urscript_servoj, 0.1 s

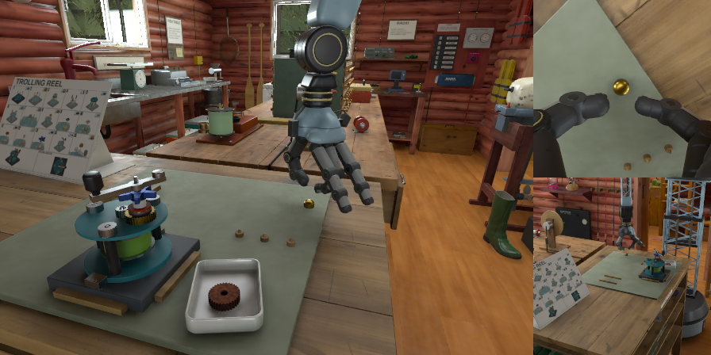R joints 38 74 14 98 -59 16 -114, 602 -269 958, 0 0 -100, -74 67 0, 27, tips 0 -26 157, 30 124 157, 0 24 160, -30 124 157. Torso joints 937. Camera 551 377 1223, 21 -91 -35, -97 -23 1
servoj([0.6615, 1.2925, 0.2422, 1.7134, -1.0229, 0.2752, -1.9938])
rq_move(209)
set_thumb([0.000, -0.026, 0.157])
set_index([0.030, 0.124, 0.157])
set_middle([0.000, 0.024, 0.160])
set_ring([-0.030, 0.124, 0.157])
set_torso([0.937])

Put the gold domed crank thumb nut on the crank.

servoj([0.6518, 1.2935, 0.2326, 1.7136, -1.0262, 0.2655, -1.9839])
set_thumb([0.000, -0.026, 0.158])
set_index([0.030, 0.124, 0.158])
